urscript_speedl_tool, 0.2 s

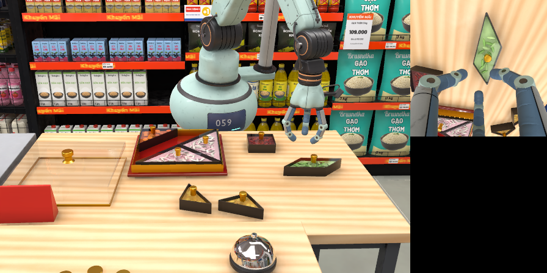R 273 488 1122, 0 100 0, -29 0 -96, 45, tips 0 -30 146, 26 15 147, -26 15 147. Base. Camera 1414, 0 40 92, 100 0 0

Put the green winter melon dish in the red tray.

speedl(in_tool([0.115, 0.012, 0.056, 0.01, -0.04, -0.78]), a=5)
rq_move(175)
set_thumb([0.000, 0.000, 0.000])
set_index([0.000, 0.000, 0.000])
set_middle([0.000, 0.000, 0.000])
set_base([0.000, 0.000, 0.00])
